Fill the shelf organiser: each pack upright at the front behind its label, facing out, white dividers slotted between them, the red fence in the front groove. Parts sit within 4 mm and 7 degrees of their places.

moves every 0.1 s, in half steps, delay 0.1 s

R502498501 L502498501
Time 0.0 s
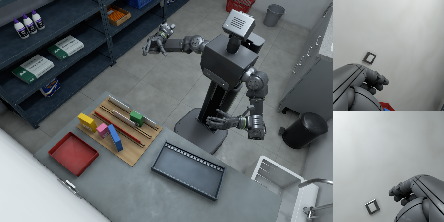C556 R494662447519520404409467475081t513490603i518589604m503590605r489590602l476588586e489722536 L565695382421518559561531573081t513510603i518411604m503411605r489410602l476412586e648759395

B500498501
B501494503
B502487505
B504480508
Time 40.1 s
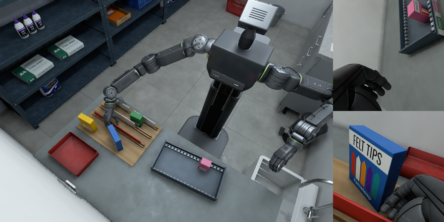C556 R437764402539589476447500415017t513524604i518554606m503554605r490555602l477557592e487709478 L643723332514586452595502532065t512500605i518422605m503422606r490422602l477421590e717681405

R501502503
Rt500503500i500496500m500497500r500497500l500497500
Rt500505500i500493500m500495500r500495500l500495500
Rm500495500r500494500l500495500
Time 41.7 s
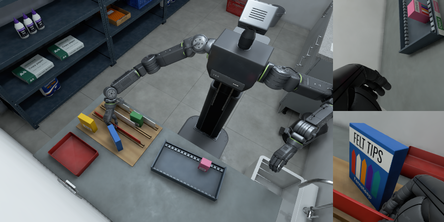C556 R437764402538589476447500415000t513531605i518543605m503544605r489542603l476542592e487709478 L643723332514586452595502532065t512500605i518422605m503422606r490422602l477421590e717681405

R501440503
R504416500
R520396497e480456546
R542390489500498500500i499492497r500499499l500499500
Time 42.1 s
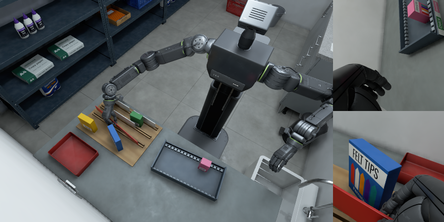C556 R437755402538589476447500415000t514532605i518544606m503543605r490541602l477541592e486706482 L643723332514586452595502532065t512500605i518422605m503422606r490422602l477421590e717681405

R576408477500496500500
R605432468500494500500
R628454459498492499500
R638468458499490497500
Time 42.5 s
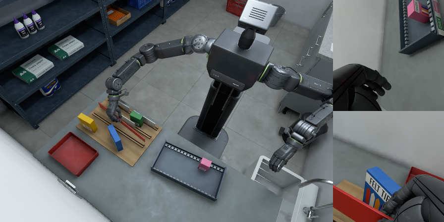C556 R449741398538590477449500414000t514532605i518544606m503543605r489541602l477541592e483699490 L643723332514586452595502532065t512500605i518422605m503422606r490422602l477421590e717681405

R641478457499490497500
R642484455499490497500
R642486455498492499500
R642488455498492499500
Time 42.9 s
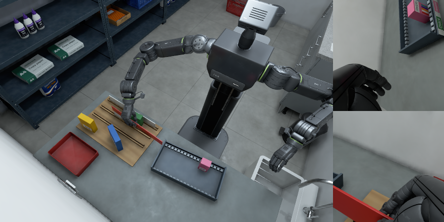C556 R474737390540589479454500411000t514532605i518544606m503543605r489541602l477541592e484699493 L643723332514586452595502532065t512500605i518422605m503422606r490422602l477421590e717681405

R642490455498492499500
R642494455499492497500
R641496457499492497500
R639500456501492498500e516540440
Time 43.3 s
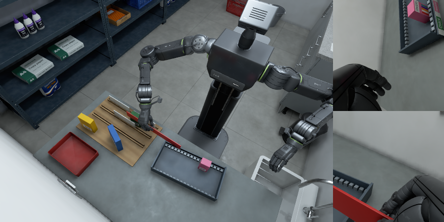C556 R497736382541589481457500410000t513532605i518544606m503543605r489541602l477541592e485705487 L643723332514586452595502532065t512500605i518422605m503422606r490422602l477421590e717681405

R639500456500490500500 Le501508503
R639502456500490500500
R641506457498490499500
R639510456498492499500
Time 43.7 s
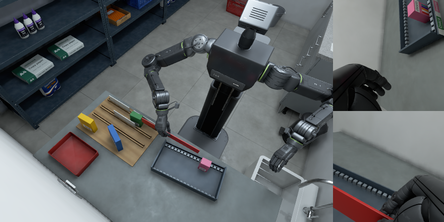C556 R517737375542589483461500408000t513532605i518544606m503543605r489541602l477541592e488710479 L643723332514586452595502532065t512500605i518422605m503422606r490422602l477421590e717682405

R639514456498492499500t499512495i499491496r500499500l500499500
R636518457500492500500
R627526461500492500500
R613536467
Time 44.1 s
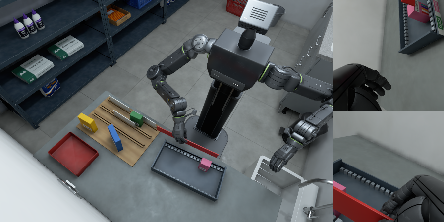C556 R539739368542589485466500406000t513531604i518544605m503543605r489541603l476540592e496719465 L643723332514586452595502532065t512500605i518422605m503422606r490422602l477421590e717682405

R578548478498496499500
R546552490m500499500r501498499
R517538498
hold
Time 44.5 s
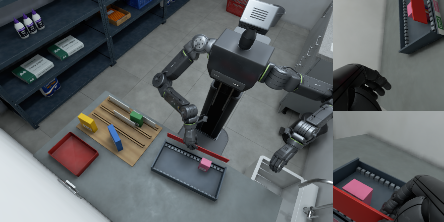C556 R552747364543589485468500405000t513531604i518544605m503543605r489541603l476540592e504725458 L643723332514586452595502532065t512500605i518422605m503422606r490422602l477421590e717682405

R498506504500500500500
hold
hold
hold
hold
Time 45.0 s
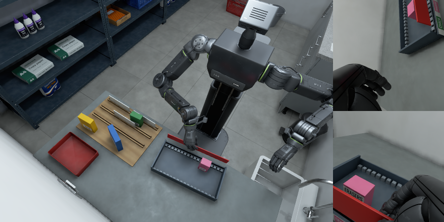C556 R552749364543589485468500405000t513531604i518544605m503543605r490541602l477540592e505726458 L643723332514586452595502532065t512500605i518422605m503422606r490422602l477421590e717682405

hold
hold
R498498504
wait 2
R500500500495500497500
R499500497490502497500
R499502497487502495500
R498502495487502495500
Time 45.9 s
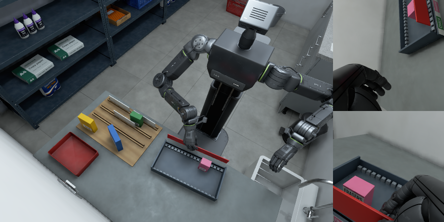C556 R552749363544588483468498405000t513531604i518544605m503543605r490541602l477540592e505726459 L643723332514586452595502532065t512500605i518422605m503422606r490422602l477421590e717682405

R494508486488502496500e500502504
R487514477
R485516481
R486512492
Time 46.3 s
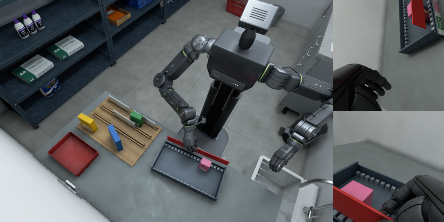C556 R551750361545586477467493406000t513531604i518544605m503543605r490541602l477540592e506727460 L643723332514586452595502532065t512500605i518422605m503422606r490422602l477421590e717682405

R490510502
R493508505
R495512504
R498520504
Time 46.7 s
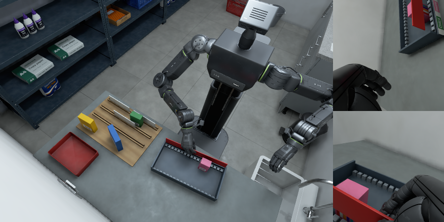C556 R550752360545586477466493406000t513531604i518544605m503543605r490541602l477540592e505727460 L643723332514586452595502532065t512500605i518422605m503422606r490422602l477421590e717682405

R501526503501500503500
R502530501502500505500
R502526501503500506500m501498499r500499500l501499499
R501520503503500506500
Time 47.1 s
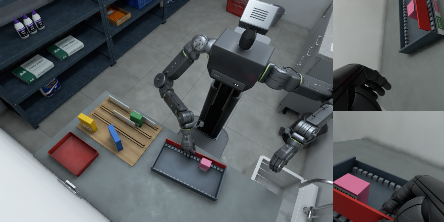C556 R550756359545587477467493406000t513531604i519544605m503543605r490541602l477540592e506728460 L643723332514586452595502532065t512500605i518422605m503422606r490422602l477421590e717682405

hold
hold
hold
hold
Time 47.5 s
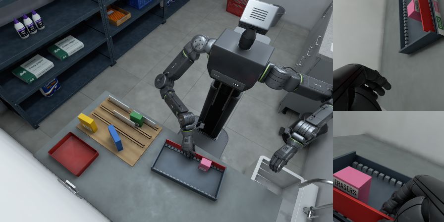C556 R550758359542588479467493406000t514531604i519544605m504543605r489541603l477540591e507729460 L643723332514586452595502532065t512500605i518422605m503422606r490422602l477421590e717682405

hold
R498504504498500495500t499512496r500498499l500501500
R498508504497500489500
R499510506
R500508509
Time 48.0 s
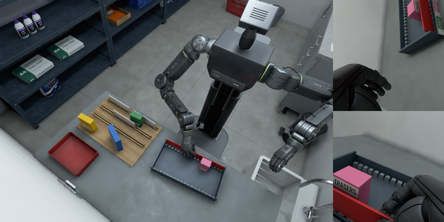C556 R550759359544587478467493406000t513531604i519544605m504543605r489541603l477540591e507729460 L643723332514586452595502532065t512500605i518422605m503422606r490422602l477421590e717682405

R502504513
R504500514
R506500514
R506500514
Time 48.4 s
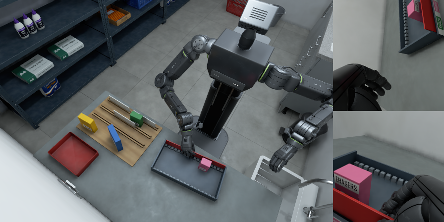C556 R550760361546586478466494406000t513531604i519544605m504543605r489541603l477541591e508730463 L643723332514586452595502532065t512500605i518422605m503422606r490422602l477421590e717682405

hold
R501502507
R500506504
R499510502
